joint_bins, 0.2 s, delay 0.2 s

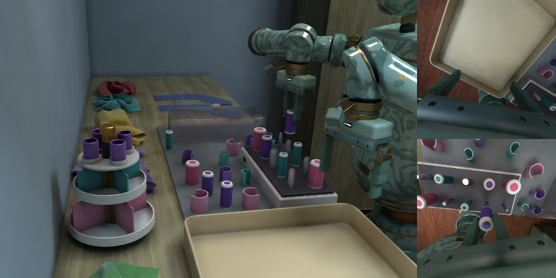R joints 104 30 -79 129 140 -121 120, 359 -87 968, 0 0 -100, 37 -93 0, 29. L joints 82 73 -50 120 151 -143 123, 415 363 994, 0 1 -100, 35 -94 -1, 110. Torso joints 241. Base. Camera 797 1010 1331, -17 -92 -36, -99 16 4

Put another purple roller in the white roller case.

120 128 125 129 117 130 127 51 128 128 128 128 128 128 128 255 128 128 128 128
